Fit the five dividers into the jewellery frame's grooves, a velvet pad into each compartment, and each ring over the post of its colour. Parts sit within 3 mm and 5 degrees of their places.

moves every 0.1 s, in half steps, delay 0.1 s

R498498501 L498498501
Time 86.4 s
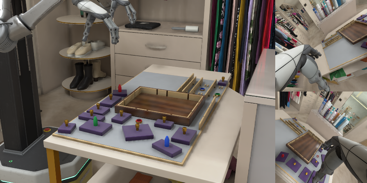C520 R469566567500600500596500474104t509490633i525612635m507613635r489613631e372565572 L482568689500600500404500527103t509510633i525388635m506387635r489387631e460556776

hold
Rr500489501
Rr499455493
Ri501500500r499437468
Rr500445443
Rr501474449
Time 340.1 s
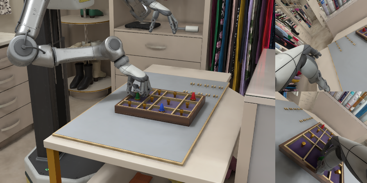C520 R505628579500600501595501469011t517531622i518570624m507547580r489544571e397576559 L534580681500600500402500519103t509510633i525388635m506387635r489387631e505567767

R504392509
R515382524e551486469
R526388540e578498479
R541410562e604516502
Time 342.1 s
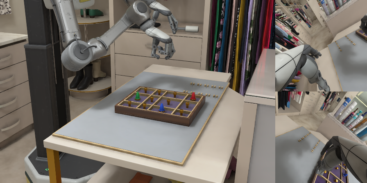C520 R531599617500600500595500469011t517531622i518570624m507547580r489544571e444584573 L534580682500600500402500519103t509510633i525388635m506387635r489387631e505567767

hold
R497498500
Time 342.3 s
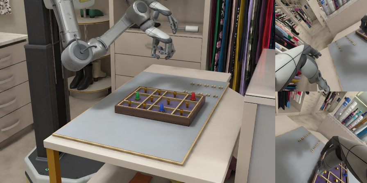C520 R531599617500600500595500469011t517531622i518570624m507547580r489544571e444584573 L534580682500600500402500519103t509510633i525388635m506387635r489387631e505567767

hold
hold
hold
hold
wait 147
done
